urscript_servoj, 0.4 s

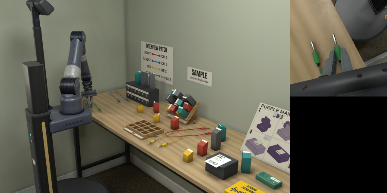R joints -46 46 107 -14 45 160, 299 193 42, -7 -33 -94, -97 22 0, 13. Torso joints 533. Base. Camera -781 -1901 884, 58 75 -31, 79 -61 -1
servoj([-0.8036, 0.7953, 1.8642, -0.2452, 0.7920, 2.8000])
rq_move(226)
set_torso([0.533])
set_base([0.000, 0.000, 0.0000])

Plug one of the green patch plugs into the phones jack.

servoj([-0.7162, 0.7371, 1.8477, -0.3692, 0.8082, 2.5254])
rq_move(254)
set_base([0.000, 0.000, -0.0001])
